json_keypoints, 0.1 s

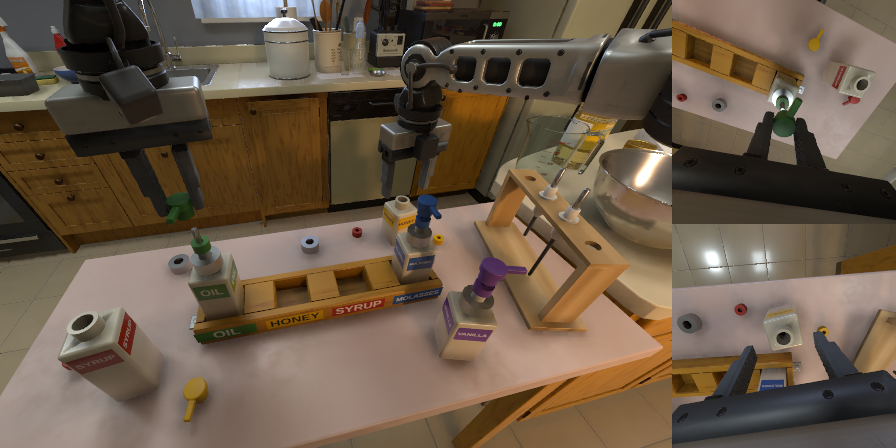R 545 -244 132, 0 -1 -100, 16 -99 1, 72. L 417 103 238, 0 0 -100, -16 99 0, 26. Base. Camera 123 -18 424, 75 -16 -64, -21 -98 0
{"right": {"points": [544.7, -243.2, 252.2, 537.5, -198.6, 131.9, 552.3, -289.3, 132.5]}, "left": {"points": [417.2, 103.0, 358.3, 413.6, 126.0, 238.4, 421.0, 80.5, 238.3]}, "base": [0.0, 0.0, 0.000]}

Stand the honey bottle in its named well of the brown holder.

{"right": {"points": [544.8, -243.1, 252.2, 537.5, -198.5, 131.9, 552.4, -289.2, 132.5]}, "left": {"points": [415.5, 100.3, 347.2, 410.9, 118.8, 227.2, 420.2, 82.2, 227.2]}}
